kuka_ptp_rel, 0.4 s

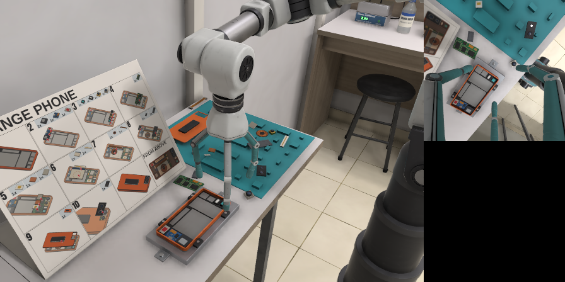R joints 72 9 -94 96 -109 87 85, 362 114 70, 0 -3 -100, -100 -6 0, 119, tips 0 -65 200, 56 32 200, -59 34 200. Torso joints 437. Base. Camera 50 680 626, 43 -70 -56, -84 -54 3

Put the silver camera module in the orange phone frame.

PTP_REL {A1 0.15, A2 0.35, A3 -0.88, A4 0.41, A5 0.41, A6 0.20, A7 -3.67}
GRIP(84.6)
SET_thumb({thumb_x 0.0, thumb_y 15.7, thumb_z 0.0})
SET_index({index_x -12.8, index_y -7.5, index_z 0.0})
SET_middle({middle_x 12.5, middle_y -7.5, middle_z -0.1})
